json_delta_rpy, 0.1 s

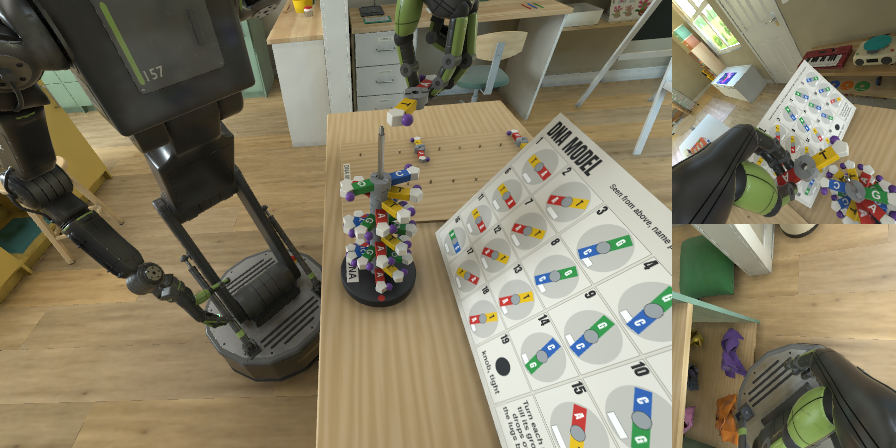R 121 -144 545, 10 87 -48, 43 -47 -77, 96, tips 15 -12 123, 21 106 124, 4 106 125, -13 107 122, -28 104 102. L 502 147 1150, 2 -8 -100, -98 -22 0, 11, tips 14 -34 124, 24 -60 125, 6 -60 125, -10 -42 56, -22 -41 51. Base. Camera 713 -194 1307, -54 45 -71, 69 71 -8

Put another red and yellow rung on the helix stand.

{"left": {"position": {"x": -0.1, "y": -10.2, "z": -1.4}, "rotation": {"roll": 0.1, "pitch": 0.0, "yaw": -0.5}, "grip": 0.00}}
